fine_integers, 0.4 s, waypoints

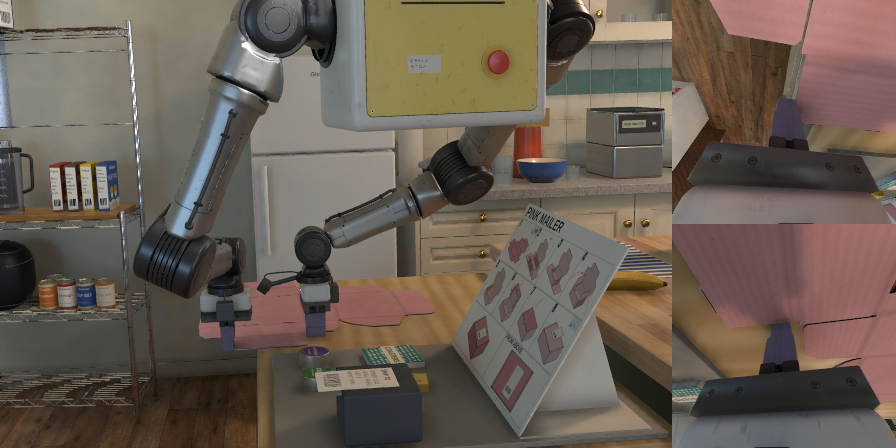R 380 96 13, 0 0 -100, 99 -15 0, 0. L 366 275 12, 0 0 -100, -22 -98 0, 0. Base. Camera -1168 486 506, 95 -27 -17, -28 -96 -3
37979,9580,1333,-23795,-20511,84,0,36613,27518,1187,-31218,3431,-24,0,0,0,0

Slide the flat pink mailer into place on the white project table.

37910,9324,1535,-23800,-20494,17,128,36643,27729,1485,-31223,3449,-43,0,-3,-60,-2
